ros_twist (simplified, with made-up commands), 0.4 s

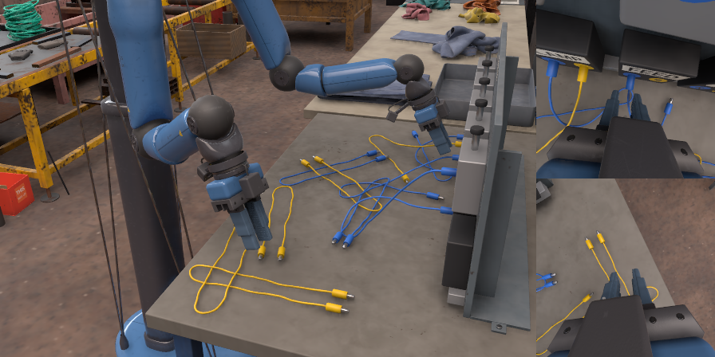R 399 -408 153, 38 -11 -92, -28 -96 0, 24. L 652 227 90, 48 0 -88, 0 -100 0, 24. Base. Camera 732 -1136 681, -35 82 -46, 93 37 -4

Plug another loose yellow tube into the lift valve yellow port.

right_twist: {linear: {x: -0.060, y: 0.164, z: -0.089}, angular: {x: -0.05, y: -0.09, z: -0.98}}
right_gripper: {position: 0.024}
left_twist: {linear: {x: -0.164, y: 0.127, z: 0.058}, angular: {x: 0.00, y: 0.06, z: 0.07}}
left_gripper: {position: 0.024}
cmd_vel: {linear: {x: 0.000, y: 0.000}, angular: {z: 0.000}}
